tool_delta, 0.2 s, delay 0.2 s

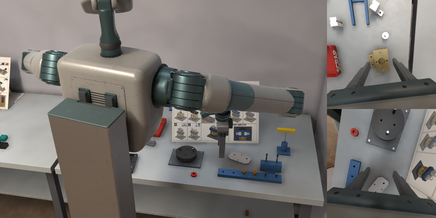R 215 1113 1458, 0 100 0, 7 1 100, 82. L -349 1097 1780, 0 100 0, -99 0 13, 80. Base. Camera 2019, -2 52 85, 100 4 0

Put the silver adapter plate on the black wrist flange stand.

R413496515499499558500 L500500499 B500500500
